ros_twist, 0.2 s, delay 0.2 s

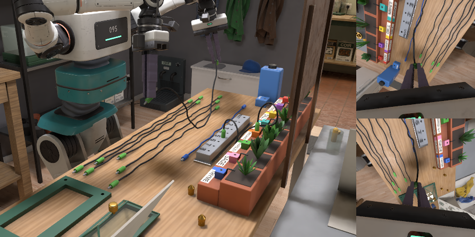R 464 -285 1089, 13 -27 -95, 84 -49 25, 11. L 481 210 1088, 16 25 -96, -88 -40 -25, 11. Base. Camera 943 -1114 1412, -39 84 -38, 90 43 2

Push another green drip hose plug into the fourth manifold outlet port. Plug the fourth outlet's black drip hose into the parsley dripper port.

right_twist: {linear: {x: 0.184, y: 0.151, z: 0.023}, angular: {x: 0.52, y: -0.37, z: -0.36}}
right_gripper: {position: 0.000}
left_twist: {linear: {x: 0.071, y: -0.230, z: 0.022}, angular: {x: -0.51, y: -0.32, z: 0.34}}
left_gripper: {position: 0.000}
cmd_vel: {linear: {x: 0.000, y: 0.000}, angular: {z: 0.00}}
